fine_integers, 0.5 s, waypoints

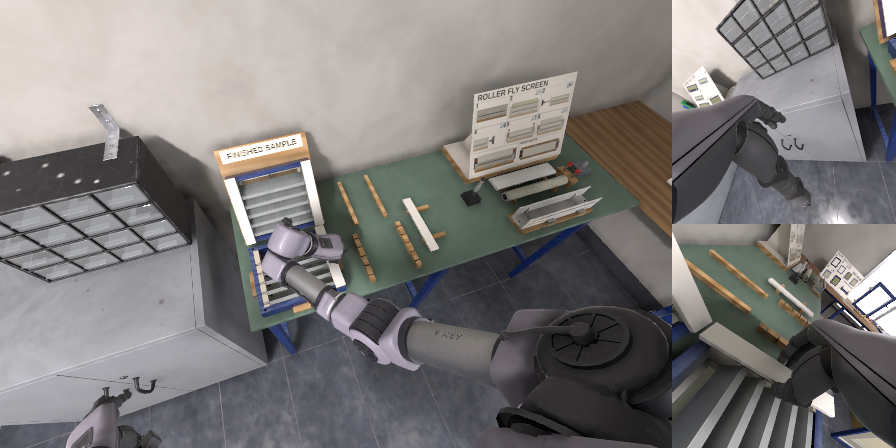R 488 -336 65, -2 -4 -100, -49 -87 4, 24, tips 14 27 124, 22 66 125, 5 66 125, -12 43 56, -28 40 51. L 469 222 217, 0 0 -100, -100 0 0, 96, tips 15 12 123, 26 -105 124, 5 -106 125, -16 -106 122, -40 -102 103. Base. Head -48 58. Camera 206 -51 887, 35 -39 -85, -74 -67 0
48784,-33621,6531,29995,-7845,-221,2419,1419,2655,12381,2213,6562,12529,500,6586,12467,-1176,4269,5588,-2779,4034,5055,46915,22177,21693,-22214,22213,1,9600,1502,1198,12309,2592,-10542,12444,500,-10619,12530,-1612,-10635,12168,-3972,-10202,10318,0,0,0,-8379,10127

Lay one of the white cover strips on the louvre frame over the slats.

48734,-33751,6010,29987,-8086,108,924,1691,5362,11479,2112,5252,12131,500,5366,11978,-1165,4273,5580,-2738,3961,5105,46920,22155,21702,-22214,22215,-1,9600,1500,1197,12309,2592,-10542,12444,500,-10618,12530,-1612,-10635,12168,-3972,-10202,10318,0,17,0,-8359,10129
